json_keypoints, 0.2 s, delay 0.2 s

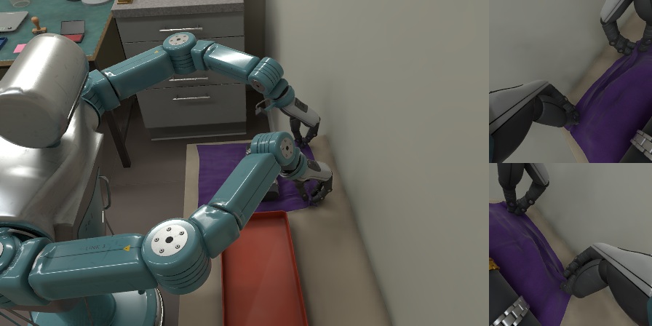R 711 2 15, 1 0 -100, 98 21 1, 7, tips 15 35 125, 21 58 125, 4 55 126. L 719 188 18, 1 0 -100, -98 20 -1, 0, tips 14 -42 125, 21 -50 126, 4 -48 126. Base. Camera 545 -572 717, 1 70 -71, 100 -4 -2
{"right": {"points": [710.6, 2.1, 135.3, 698.5, -0.7, 15.2, 724.4, 5.0, 15.4], "thumb": [14.7, 34.8, 124.5], "index": [21.4, 58.1, 125.5], "middle": [4.0, 54.6, 125.7]}, "left": {"points": [718.2, 188.0, 138.2, 709.2, 190.0, 18.2, 728.8, 185.9, 18.3], "thumb": [14.3, -42.1, 125.3], "index": [21.4, -50.0, 125.5], "middle": [3.6, -47.8, 126.4]}, "base": [0.0, 0.0, 0.000]}

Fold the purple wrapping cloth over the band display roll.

{"right": {"points": [706.1, 1.9, 133.5, 697.0, -0.1, 13.5, 716.7, 4.2, 13.6], "thumb": [15.5, 42.8, 123.8], "index": [21.5, 49.7, 124.8], "middle": [4.0, 47.0, 125.8]}, "left": {"points": [718.4, 188.1, 138.1, 709.4, 190.1, 18.1, 729.0, 186.1, 18.2], "thumb": [15.3, -51.2, 123.0], "index": [20.7, -45.1, 123.8], "middle": [4.1, -44.2, 124.5]}, "base": [0.0, 0.3, 0.000]}
